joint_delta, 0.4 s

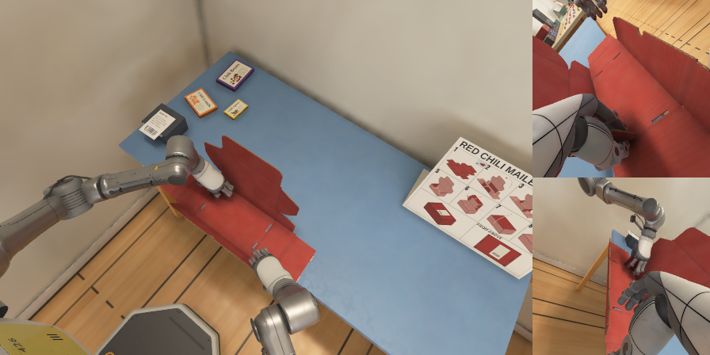R joints 21 52 -31 131 63 -66 -10, 505 -178 904, 8 5 -100, 37 93 7, 74, tips 11 6 134, 25 96 135, 7 96 135, -11 97 131. L joints 35 31 -35 98 55 -80 -41, 641 157 825, 16 22 -96, -12 97 20, 14, tips 19 -52 130, 27 -67 136, 5 -97 134, -11 -102 131. Torso joints 751. Base. Camera 367 -247 1828, 38 25 -89, 60 -80 3

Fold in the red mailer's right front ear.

R376566573561512538518501t500500500m500499500r500500500 L502496489485492499496487t504484491i498509498m501495501r500500500 T499
